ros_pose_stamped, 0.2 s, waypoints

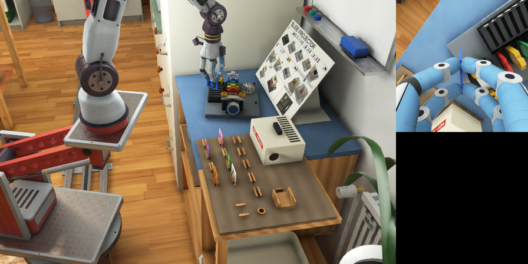R 640 232 179, 0 0 -100, 45 89 0, 0, tips 19 -8 146, 18 6 147, -18 7 147, -18 -8 146. Base. Camera 821 -1080 924, -14 78 -61, 99 17 -1
pose: {position: {x: 0.6404, y: 0.2325, z: 0.1794}, orientation: {x: 0.232, y: 0.973, z: 0.000, w: 0.001}}
gripper: {position: 0.0000}
thumb: {thumb_x: 0.0187, thumb_y: -0.0084, thumb_z: 0.1461}
index: {index_x: 0.0184, index_y: 0.0065, index_z: 0.1466}
middle: {middle_x: -0.0184, middle_y: 0.0069, middle_z: 0.1466}
ring: {ring_x: -0.0184, ring_y: -0.0079, ring_z: 0.1462}
base: {forward: 0.0000, left: 0.0000, turn_left: 0.000}

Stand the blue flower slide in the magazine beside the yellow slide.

pose: {position: {x: 0.6395, y: 0.3541, z: 0.1994}, orientation: {x: 0.019, y: 1.000, z: 0.006, w: 0.002}}
gripper: {position: 0.0003}
thumb: {thumb_x: 0.0187, thumb_y: -0.0037, thumb_z: 0.1440}
index: {index_x: 0.0184, index_y: -0.0025, index_z: 0.1427}
middle: {middle_x: -0.0184, middle_y: -0.0012, middle_z: 0.1434}
ring: {ring_x: -0.0184, ring_y: 0.0004, ring_z: 0.1423}
